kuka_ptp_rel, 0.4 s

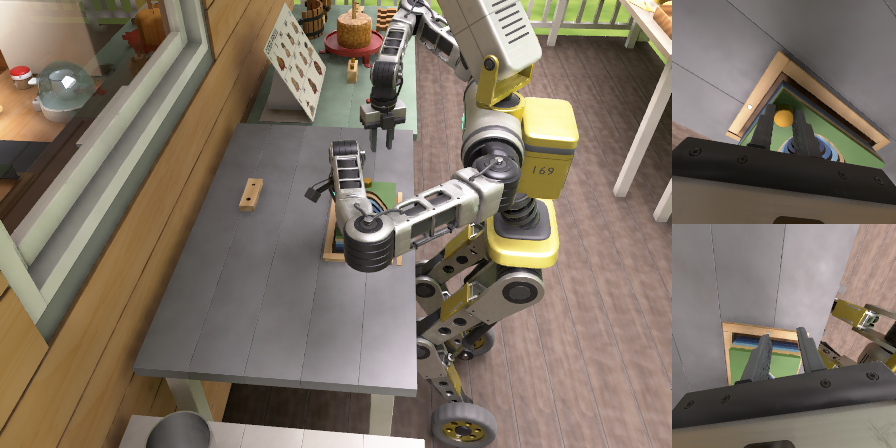R joints 109 42 -101 131 -78 82 149, 310 -123 128, 0 0 -100, -89 -46 0, 33. L joints 90 48 -93 123 -91 87 104, 357 157 78, 0 0 -100, 48 -88 0, 24. Torso joints 366. Base. Camera 179 1101 956, 15 -72 -67, -98 -19 -2

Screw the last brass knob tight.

R: PTP_REL {A1 0.49, A2 0.05, A3 0.45, A4 -0.14, A5 0.79, A6 0.41, A7 -0.17}
L: PTP_REL {A1 1.27, A2 -0.03, A3 -0.55, A4 0.08, A5 0.88, A6 -0.08, A7 -32.53}
L: GRIP(0.0)
SET_torso({t1 -4.3})
